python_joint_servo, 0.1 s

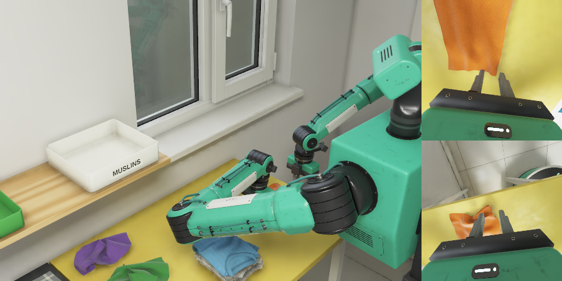R joints 93 43 -123 113 79 -61 -18, 496 -212 822, 0 1 -100, -100 0 0, 34. L joints 62 22 -84 103 63 -91 -11, 495 25 822, 1 1 -100, -100 0 -1, 34. Torso joints 650. Base. Camera -458 1077 1907, 65 -58 -49, -67 -75 0
right.servo_j([1.627, 0.755, -2.146, 1.971, 1.383, -1.057, -0.321])
right.gripper.move(0.034)
left.servo_j([1.083, 0.391, -1.469, 1.806, 1.099, -1.594, -0.187])
left.gripper.move(0.034)
torso.move(0.650)
base.move(0.000, 0.000, 0.000)

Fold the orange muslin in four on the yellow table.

right.servo_j([1.620, 0.751, -2.147, 1.965, 1.380, -1.054, -0.322])
left.servo_j([1.081, 0.389, -1.471, 1.799, 1.096, -1.590, -0.190])
